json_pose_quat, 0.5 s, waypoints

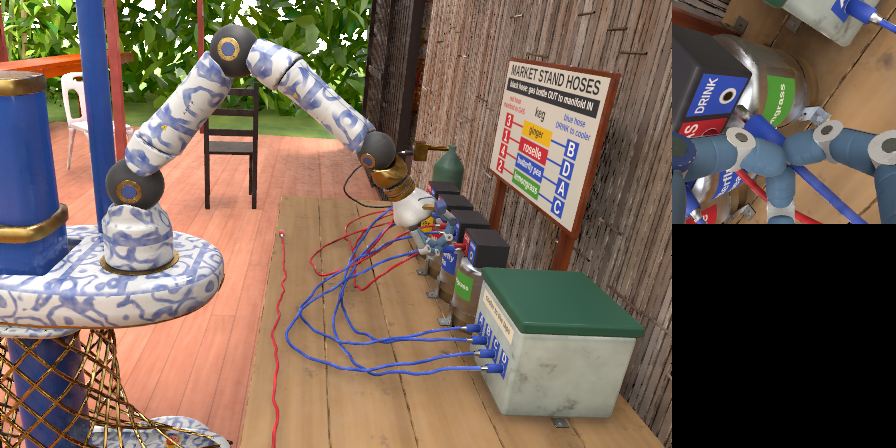R 692 -59 195, 62 1 -79, -79 -1 -62, 3, tips 0 -7 128, 10 3 134, -10 3 134. Base. Camera 404 -1018 606, 7 93 -36, 100 -4 7
{"arm": {"position": [0.692, -0.059, 0.195], "rotation": [0.231, -0.672, 0.665, -0.229], "gripper": 0.003, "thumb": [0.000, -0.007, 0.128], "index": [0.010, 0.003, 0.134], "middle": [-0.010, 0.003, 0.134]}, "base": [0.000, 0.000, 0.000]}

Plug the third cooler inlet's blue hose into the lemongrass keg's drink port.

{"arm": {"position": [0.703, -0.056, 0.189], "rotation": [0.234, -0.671, 0.665, -0.232], "gripper": 0.000, "thumb": [0.000, -0.005, 0.128], "index": [-0.004, -0.002, 0.123], "middle": [0.004, -0.002, 0.123]}}
